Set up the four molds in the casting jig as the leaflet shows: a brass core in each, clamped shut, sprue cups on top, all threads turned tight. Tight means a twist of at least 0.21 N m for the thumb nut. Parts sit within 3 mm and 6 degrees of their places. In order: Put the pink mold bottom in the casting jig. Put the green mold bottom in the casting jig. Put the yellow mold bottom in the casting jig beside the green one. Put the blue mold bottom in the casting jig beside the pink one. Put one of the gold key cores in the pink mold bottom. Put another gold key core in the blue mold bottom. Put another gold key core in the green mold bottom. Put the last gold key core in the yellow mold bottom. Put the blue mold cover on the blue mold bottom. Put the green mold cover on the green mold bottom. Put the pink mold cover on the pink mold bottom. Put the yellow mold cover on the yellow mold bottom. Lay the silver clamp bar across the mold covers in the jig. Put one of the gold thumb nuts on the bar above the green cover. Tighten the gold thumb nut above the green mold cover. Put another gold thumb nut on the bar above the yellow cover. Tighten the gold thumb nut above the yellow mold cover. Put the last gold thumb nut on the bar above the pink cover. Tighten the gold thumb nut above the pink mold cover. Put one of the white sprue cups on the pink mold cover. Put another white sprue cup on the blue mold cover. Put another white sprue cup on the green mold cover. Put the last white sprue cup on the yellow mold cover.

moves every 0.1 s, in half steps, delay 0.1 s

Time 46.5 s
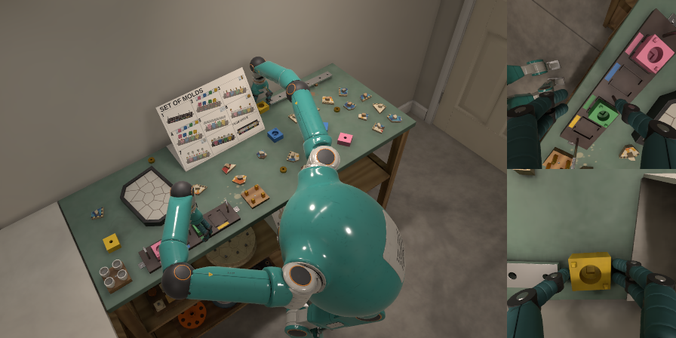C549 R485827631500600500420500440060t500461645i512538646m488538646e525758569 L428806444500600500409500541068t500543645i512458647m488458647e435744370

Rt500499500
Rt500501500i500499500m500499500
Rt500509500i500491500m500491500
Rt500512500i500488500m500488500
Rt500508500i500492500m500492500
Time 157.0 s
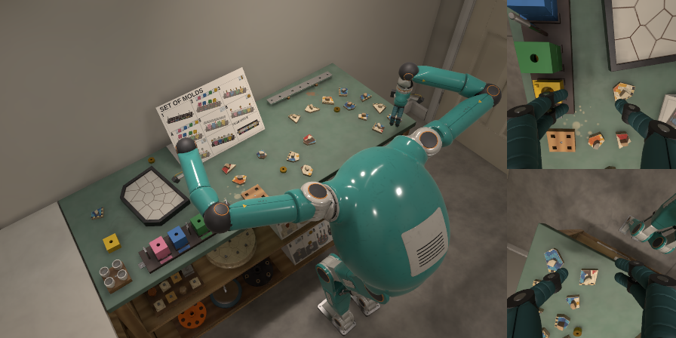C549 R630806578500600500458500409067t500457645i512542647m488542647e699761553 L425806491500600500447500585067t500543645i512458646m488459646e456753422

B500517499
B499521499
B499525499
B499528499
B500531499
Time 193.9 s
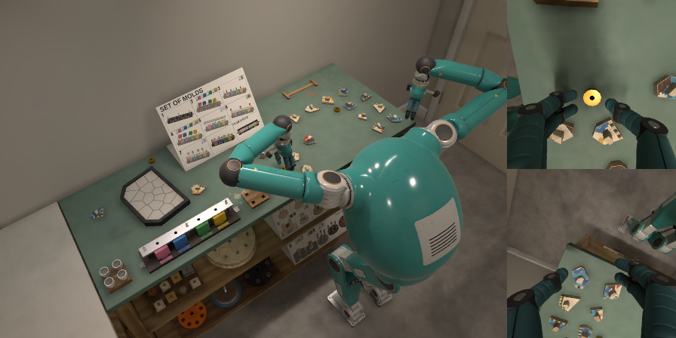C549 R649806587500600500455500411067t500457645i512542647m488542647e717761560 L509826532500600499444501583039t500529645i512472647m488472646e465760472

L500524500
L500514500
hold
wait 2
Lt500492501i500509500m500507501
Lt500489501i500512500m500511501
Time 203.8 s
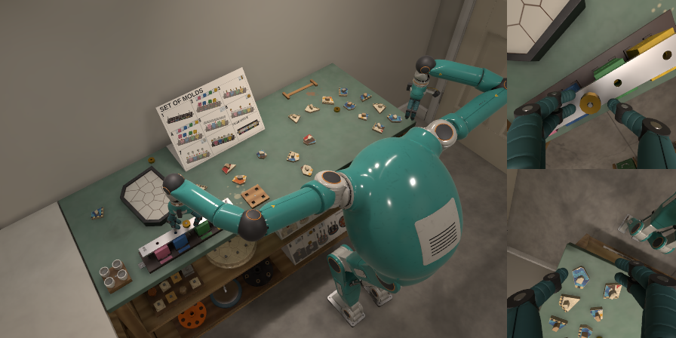C549 R649806587500600500455500411067t500457645i512542647m488542647e717761560 L416810456498600500600502498045t500532645i512469646m488470646e481752416

L472498483499490496500
L475500466500482498500
L467502468500478500500
L458502482500476500500t500495499
L456502505500474500500t500494499
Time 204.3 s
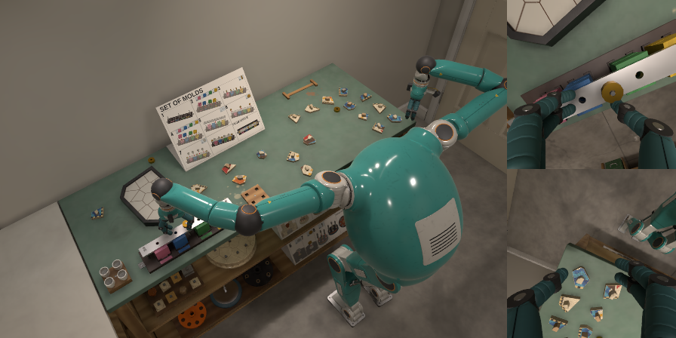C549 R649806587500600500455500411067t500457645i512542647m488542647e717761560 L408809450501600500599499514050t500536646i512469646m488470646e477753422

L466500525500474502500t500493499
L487500539500476502500t500496500
L508500539498476500500
L526500528498476500500t500501501
L542502514500476502500t500503501
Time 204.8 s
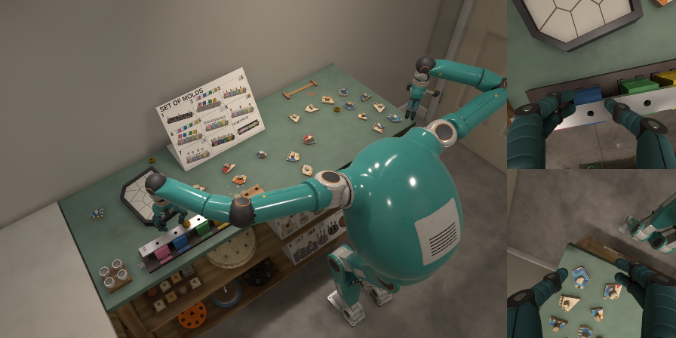C549 R649806587500600500455500411067t500457645i512542647m488542647e717761560 L407809458500600499593500537042t500528645i512469646m488470646e474753427

L546502493500476502500t500503500
L542500475500476498500t500505501e530500455
L528500456500476498500t500505500e527504460
L510502447502476500500t500502500
L490502449500476500500
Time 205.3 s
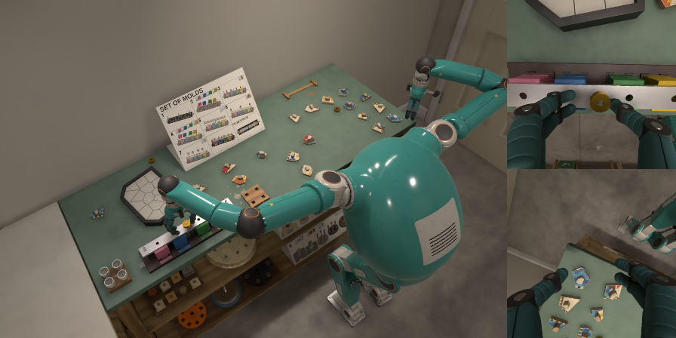C549 R649806587500600500455500411067t500457645i512542647m488542647e717761560 L415810451500600500582500557049t500536646i512469646m488470646e481753416

L472500463500476498500t500497500
L462500481500476500500t500495499
L458500502500476502500t500493499
L467500529500474502500t500494499
L486502542500474500500
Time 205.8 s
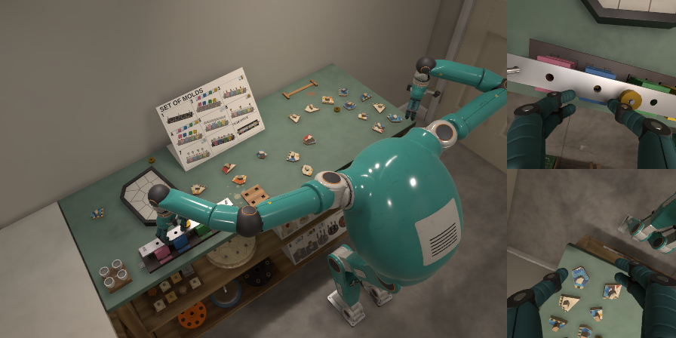C549 R649806587500600500455500411067t500457645i512542647m488542647e717761560 L407810447500600500567500574042t500529645i512469646m488470646e477753421

L508500541500476500500
L527500535500476500500t500504501
L543500520500476500500t500507502
L552500504500476500500t500508502
L549502478500476498500t500506501
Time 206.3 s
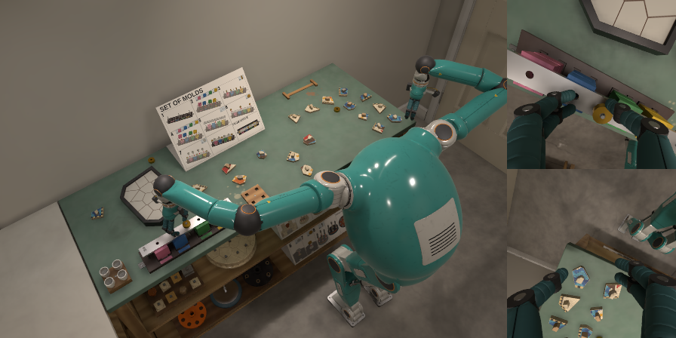C549 R649806587500600500455500411067t500457645i512542647m488542647e717761560 L414810455499600500548500588046t500533646i512469646m488470646e480752418

L535500462500478498500e529500462
L514500456500478498500e521502473
L495502454500476500500t500498500e511502486
L479502465500476500500t500497500
L463500479500474500500t500493499
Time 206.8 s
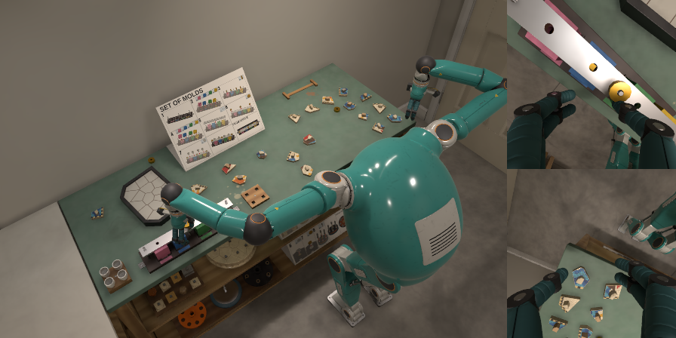C549 R649806587500600500455500411067t500457645i512542647m488542647e717761560 L418810444501600499528500596051t500537646i512469646m488470646e485752412

L454502505500474502500t500493499
L463502530500474500500
L486500542500476500500
L507500546500476502500t500503501
L526500540500476502500t500504501
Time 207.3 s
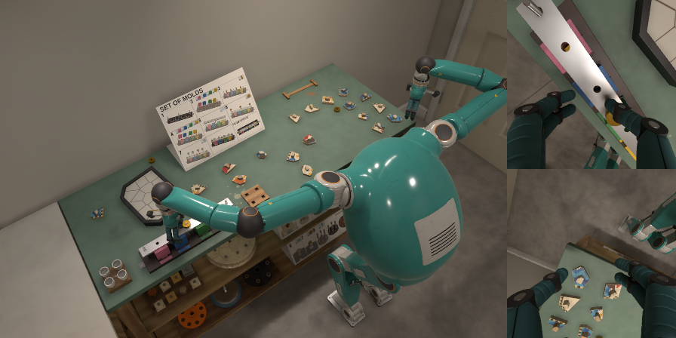C549 R649806587500600500455500411067t500457645i512542647m488542647e717761560 L412810449500600500503500600040t500527645i512469646m488470646e480752418

L543500532500478500500t500506501
L555500511500478498500t500505501
L551498488500478498500e529500464
L535500469500476498500
L519502460502476498500t500498499
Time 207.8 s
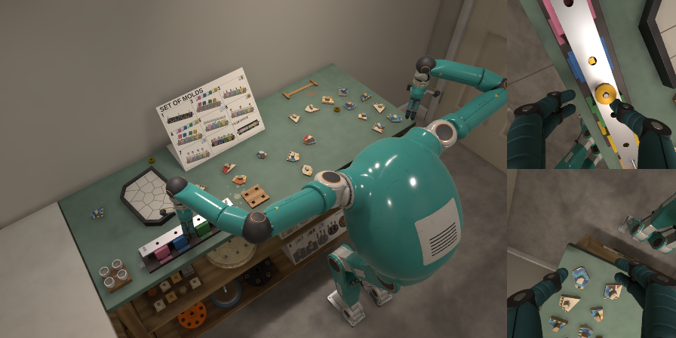C549 R649806587500600500455500411067t500457645i512542647m488542647e717761560 L423810450500600500481500598049t500536646i512469646m488470646e487751410

L498500460500476500500t500497499
L480500463500476500500t500494499
L460500475498474502500
L443500489499468504500t500493499
L460504526500472500500
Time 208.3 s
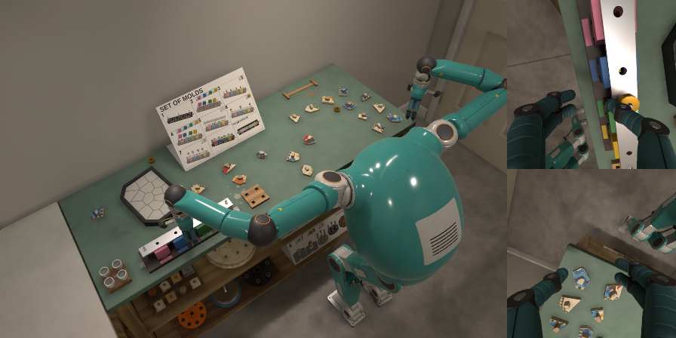C549 R649806587500600500455500411067t500457645i512542647m488542647e717761560 L419810444500600500460500592042t500529645i512469646m488470646e486751411

L480500545500474500500t500502500
L501498549500474500500t500503501
L520498549500476500500t500505501
L543498540500478500500t500504501
L550498517500478500500e523500473
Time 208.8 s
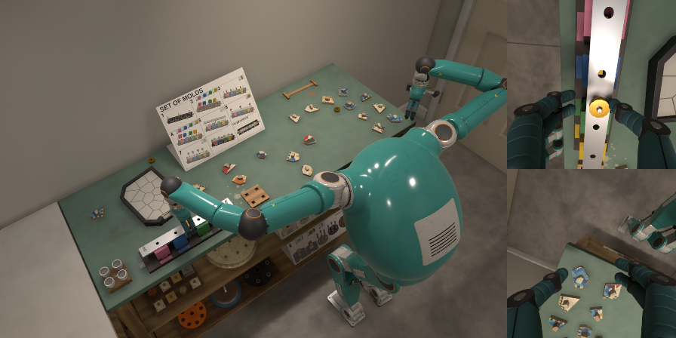C549 R649806587500600500455500411067t500457645i512542647m488542647e717761560 L420810455500600500439500579047t500533646i512469646m488470646e483750414

L547500493500478500500e528504466
L538502476500478500500e530496468
L520500466502476498500t500498499e528494474
L502500459502476498500t500496499
L478500462500474500500
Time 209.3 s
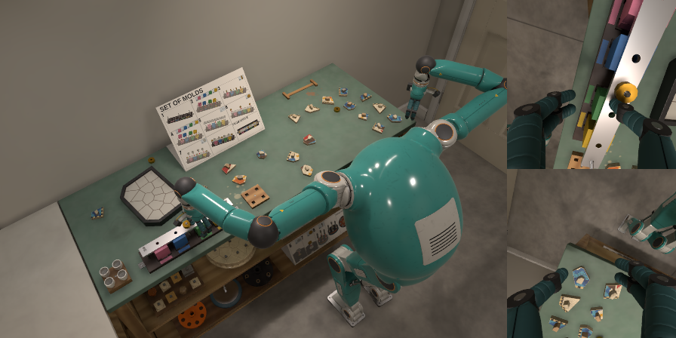C549 R649806588500600500455500411067t500457645i512542647m488542647e717761560 L429809449500600500423500564045t500531645i512469646m488470646e491750407

L462502481500474500500
L456502507498476500500
L461500528498476500500t500502501
L476500543500476500500t500503501
L492500553500478500500t500504501
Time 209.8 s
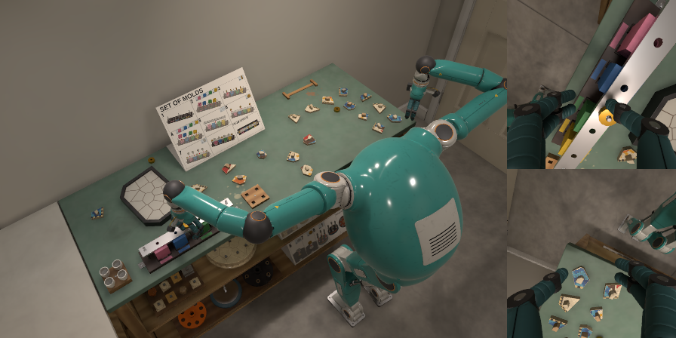C549 R649806587500600500455500411067t500457645i512542647m488542647e717761560 L419810451500600500410500543044t500530645i512469646m488470646e484750414

L516500552500478500500t500503500
L535500542500478500500t500501500
L545498520500478502500e518500478
L547500499502476500500t500498500
L537500480502476500500
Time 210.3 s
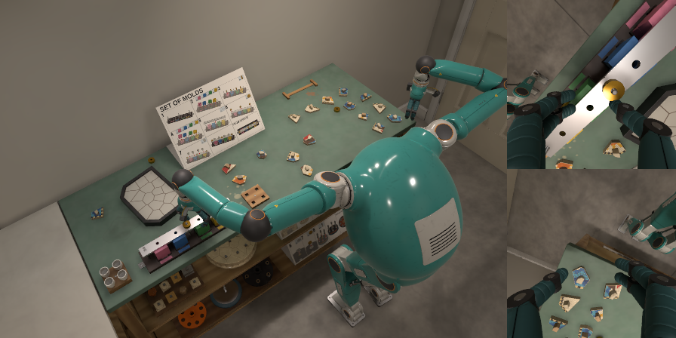C549 R649806587500600500455500411067t500457645i512542647m488542647e717761560 L428810459500600500403500523049t500536646i512469646m488470646e486750412

L522500465500476498500t500496499
L500500457500474498500t500497499
L478502463500474500500t500499500
L462502483500476500500
L452500503500478500500t500502501
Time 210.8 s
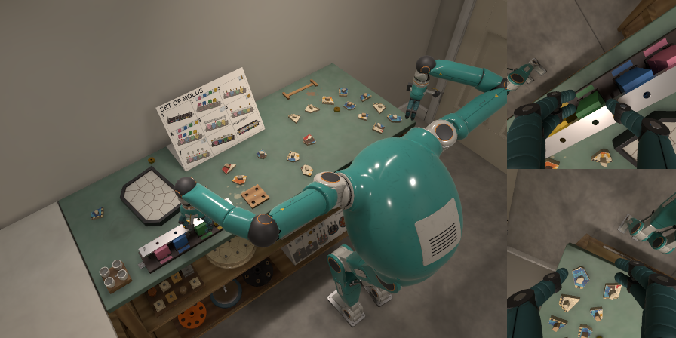C549 R649806587500600500455500411067t500457645i512542647m488542647e717761560 L426810451500600500400500500043t500529645i512469646m488470646e489749409

L456500523500476500500
L465500538500478500500t500505501
L471500530500488500500
L476500511t500502500
L485500497t500500499
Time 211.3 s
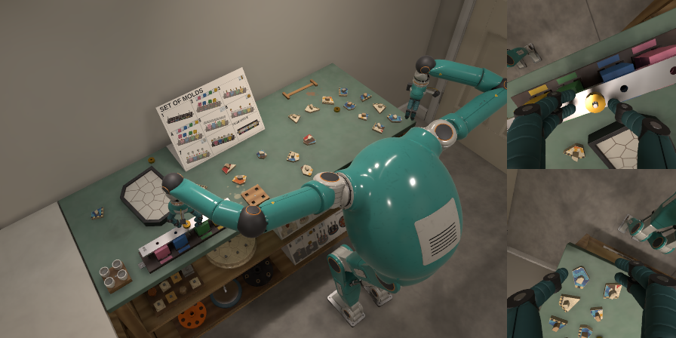C549 R649806587500600500455500411067t500457645i512542647m488542647e717761560 L417810457500600500401500484046t500533646i512469646m488470646e481750418

Lt500499500
Lt500499500
hold
L502500502
L513500502
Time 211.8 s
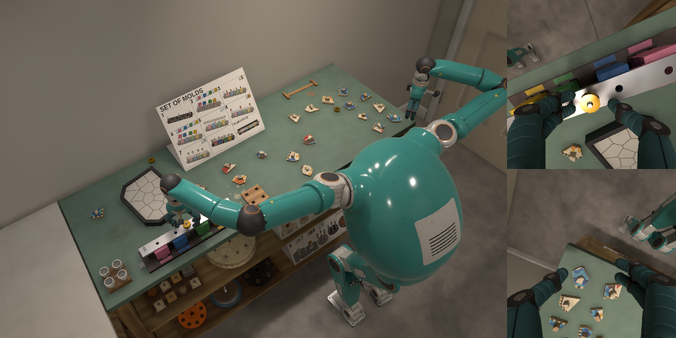C549 R649806587500600500455500411067t500457645i512542647m488542647e717761560 L417810457500600500401500485046t500532646i512469646m488470646e481750418

L524500506
L525500522
L523500534e496506501
L533500532
L546500515t500495499
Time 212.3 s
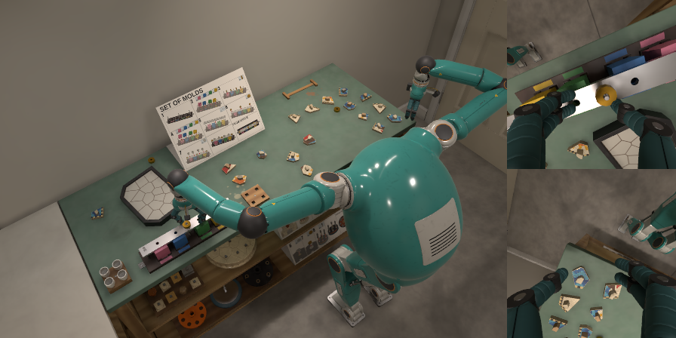C549 R649806587500600500455500411067t500457645i512542647m488542647e717761560 L423810462500600500401500485050t500536646i512469646m488470646e483750416

L549500488500498500500t500494499
L538500466t500493499
L513500451
L487500454500498498500t500499500
L466500470500498498500t500502500
